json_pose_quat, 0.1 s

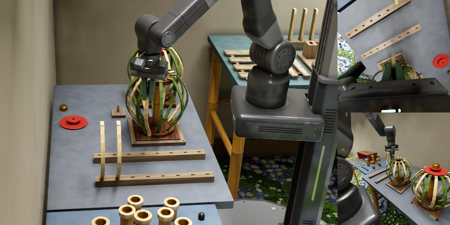R 471 212 961, -1 0 -100, 98 -20 -1, 10. Base. Camera 410 1807 1742, 0 -89 -46, -100 -2 5
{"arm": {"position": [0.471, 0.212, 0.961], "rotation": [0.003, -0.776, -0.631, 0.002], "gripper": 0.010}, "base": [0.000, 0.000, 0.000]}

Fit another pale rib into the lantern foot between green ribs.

{"arm": {"position": [0.472, 0.211, 0.961], "gripper": 0.000}}
